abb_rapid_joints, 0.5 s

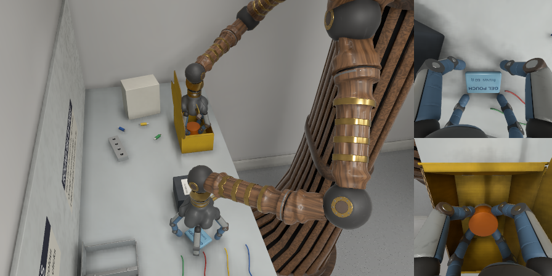R joints 67 47 -123 108 38 -80 91, 468 -182 51, 0 0 -100, 85 -53 0, 59, tips 0 -38 178, 39 0 178, 0 40 178, -39 0 178. L joints 95 48 -128 106 38 -75 30, 429 363 19, -1 0 -100, -100 6 1, 110, tips 0 65 179, 66 0 179, 0 -65 179, -65 0 179. Torso joints 581. Base. Camera 448 1104 1100, -3 -76 -65, -100 -1 5
T_ROB_R: MoveAbsJ [66.8,47.0,-122.9,107.7,38.3,-79.8,91.2], vmax, fine, tool0;
T_ROB_R: g_MoveTo 58.7;
T_ROB_R: Set_thumb [0.0,-38.2,178.4];
T_ROB_R: Set_index [39.1,-0.2,178.3];
T_ROB_R: Set_middle [-0.4,40.1,178.5];
T_ROB_R: Set_ring [-39.2,0.1,178.1];
T_ROB_L: MoveAbsJ [94.5,47.9,-127.6,105.6,37.8,-75.2,29.7], vmax, fine, tool0;
T_ROB_L: g_MoveTo 110.3;
T_ROB_L: Set_thumb [0.0,65.0,178.8];
T_ROB_L: Set_index [65.5,-0.3,178.9];
T_ROB_L: Set_middle [0.0,-64.9,178.9];
T_ROB_L: Set_ring [-65.2,0.3,178.8];
Set_torso [580.8];
Set_base [0.0,0.0,0.0];

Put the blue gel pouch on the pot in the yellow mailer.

T_ROB_R: g_MoveTo 67.3;
T_ROB_R: Set_thumb [0.0,-43.4,178.6];
T_ROB_R: Set_index [44.3,-0.1,178.4];
T_ROB_R: Set_middle [-0.4,45.2,178.6];
T_ROB_R: Set_ring [-44.3,0.1,178.3];
T_ROB_L: MoveAbsJ [94.5,47.9,-127.6,105.6,37.8,-75.3,29.7], vmax, fine, tool0;
T_ROB_L: g_MoveTo 93.2;
T_ROB_L: Set_thumb [0.0,55.5,178.8];
T_ROB_L: Set_index [56.4,-0.3,178.9];
T_ROB_L: Set_middle [0.0,-56.0,178.9];
T_ROB_L: Set_ring [-56.1,0.3,178.8];
Set_base [0.1,0.0,0.0];
